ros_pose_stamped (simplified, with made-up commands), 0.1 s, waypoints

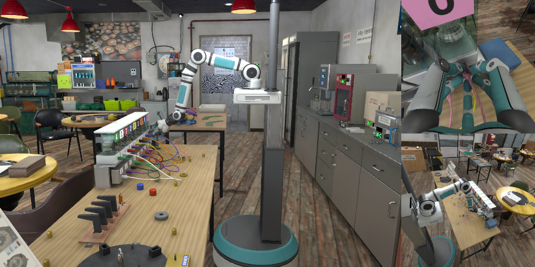R 737 -13 966, 81 -22 -55, -59 -35 -73, 20, tips 0 -20 145, 19 -6 142, 9 13 142, -11 14 144, -19 -4 141. Base. Camera 138 2084 1418, 12 -97 -21, -99 -12 -1
pose: {position: {x: 0.7368, y: -0.0133, z: 0.9663}, orientation: {x: -0.695, y: 0.541, z: -0.437, w: 0.185}}
gripper: {position: 0.0204}
thumb: {thumb_x: 0.0000, thumb_y: -0.0203, thumb_z: 0.1445}
index: {index_x: 0.0191, index_y: -0.0059, index_z: 0.1418}
middle: {middle_x: 0.0094, middle_y: 0.0128, middle_z: 0.1416}
ring: {ring_x: -0.0115, ring_y: 0.0144, ring_z: 0.1444}
little: {little_x: -0.0191, little_y: -0.0043, little_z: 0.1412}
base: {forward: 0.0000, left: 0.0000, turn_left: 0.000}

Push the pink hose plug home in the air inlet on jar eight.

pose: {position: {x: 0.7373, y: -0.0138, z: 0.9651}, orientation: {x: -0.693, y: 0.542, z: -0.439, w: 0.185}}
gripper: {position: 0.0279}
thumb: {thumb_x: 0.0000, thumb_y: -0.0203, thumb_z: 0.1446}
index: {index_x: 0.0247, index_y: -0.0082, index_z: 0.1404}
middle: {middle_x: 0.0142, middle_y: 0.0180, middle_z: 0.1420}
ring: {ring_x: -0.0148, ring_y: 0.0208, ring_z: 0.1470}
little: {little_x: -0.0244, little_y: -0.0068, little_z: 0.1400}
base: {forward: 0.0000, left: -0.0001, turn_left: 0.000}
